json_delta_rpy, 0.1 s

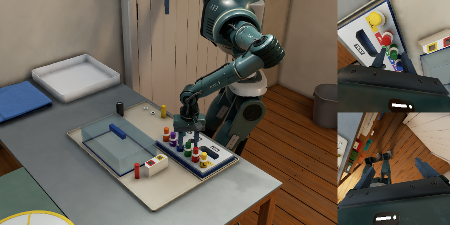R 306 -294 350, 0 0 -100, 0 -100 0, 110. L 244 475 79, 0 0 -100, 100 5 0, 44. Base. Camera 353 1710 985, -2 -85 -53, -100 3 0

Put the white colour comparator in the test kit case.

{"left": {"position": {"x": 0.8, "y": -0.1, "z": 1.8}, "rotation": {"roll": 0.0, "pitch": 0.0, "yaw": -0.5}}}
